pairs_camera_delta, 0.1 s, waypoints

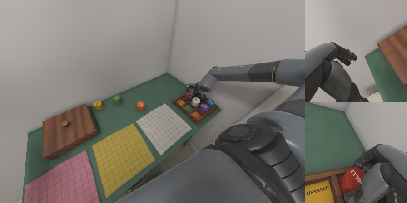R 261 -47 745, -12 64 76, 17 -74 65, 45, tips 17 17 124, 26 78 125, 6 78 124, -14 42 57. L -555 162 282, 1 66 75, 66 57 -50, 96, tips 17 13 122, 29 -106 123, 6 -107 125, -18 -107 121. Base. Head -26 49. Camera 1378, 0 -66 -75

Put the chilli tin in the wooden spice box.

R: position x=+1 y=+0 z=+1 grip=-14 thumb thumb_x=+1 thumb_y=+2 thumb_z=+0 index index_x=+0 index_y=-1 index_z=+0 middle middle_x=+0 middle_y=-1 middle_z=+0 ring ring_x=+0 ring_y=+0 ring_z=+0 | L: position x=+0 y=+0 z=+0 | base forward=+0 left=+0 turn_left=-0.1 | head pan=+0.7 tilt=-0.1
